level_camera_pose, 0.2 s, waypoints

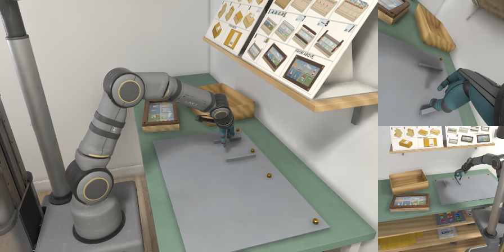R 122 552 945, 0 100 0, 50 0 87, 13, tips 13 21 104, 13 57 105, 5 37 63. Base. Camera 631, -1 45 89, 100 3 0
R530638486500600500550500587013t500500500i500500500m500500500 B500500500

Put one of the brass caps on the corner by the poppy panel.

R548638470500600500562500578013i500501500
